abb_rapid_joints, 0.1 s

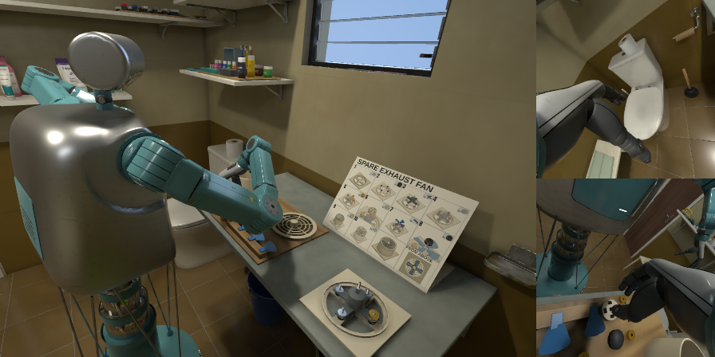R joints 55 23 -45 98 88 -100 -61, 399 -75 127, -1 0 -100, -55 84 0, 29, tips 15 25 124, 24 69 125, 6 68 125. L joints 28 112 -45 136 45 -49 86, 365 446 157, 0 0 -100, -91 -42 0, 96, tips 15 12 123, 21 -106 124, 4 -106 125. Torso joints 316. Base. Camera -194 -767 627, 69 59 -42, 66 -75 4
T_ROB_R: MoveAbsJ [54.7,23.0,-44.8,98.3,87.6,-100.4,-61.1], vmax, fine, tool0;
T_ROB_R: g_MoveTo 29.0;
T_ROB_R: Set_thumb [15.0,24.6,124.2];
T_ROB_R: Set_index [23.8,68.8,125.1];
T_ROB_R: Set_middle [5.9,68.5,125.0];
T_ROB_L: MoveAbsJ [28.0,111.8,-44.6,136.2,45.5,-48.6,85.6], vmax, fine, tool0;
T_ROB_L: g_MoveTo 96.0;
T_ROB_L: Set_thumb [15.2,11.9,123.1];
T_ROB_L: Set_index [21.2,-105.6,124.3];
T_ROB_L: Set_middle [4.1,-106.2,125.3];
Set_torso [316.0];
Set_base [0.0,0.0,0.0];

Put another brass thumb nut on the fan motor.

T_ROB_R: MoveAbsJ [60.6,14.0,-53.1,87.9,87.9,-98.7,-67.2], vmax, fine, tool0;
T_ROB_R: g_MoveTo 29.2;
T_ROB_R: Set_thumb [15.5,24.5,124.6];
T_ROB_R: Set_index [23.9,68.2,125.3];
T_ROB_R: Set_middle [5.9,68.7,125.1];
T_ROB_L: MoveAbsJ [28.0,111.7,-44.8,136.1,45.3,-48.5,85.7], vmax, fine, tool0;
